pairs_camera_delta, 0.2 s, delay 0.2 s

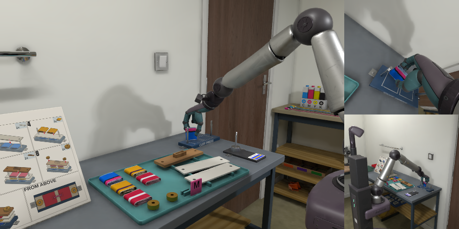R 85 71 1118, -7 96 28, -69 -25 68, 26, tips 15 26 124, 24 68 125, 6 68 125, -10 40 66, -21 39 60. Base. Camera 355, 0 -98 -21

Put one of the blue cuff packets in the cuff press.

position x=+1 y=-6 z=-9 rotation rx=-0.5 ry=+0.1 rz=-0.6 grip=-23 thumb thumb_x=+0 thumb_y=+7 thumb_z=-1 index index_x=+0 index_y=-3 index_z=+0 middle middle_x=+0 middle_y=-4 middle_z=+0 ring ring_x=+0 ring_y=+1 ring_z=+0 little little_x=+0 little_y=+0 little_z=-1 | base forward=+0 left=+0 turn_left=+0.0
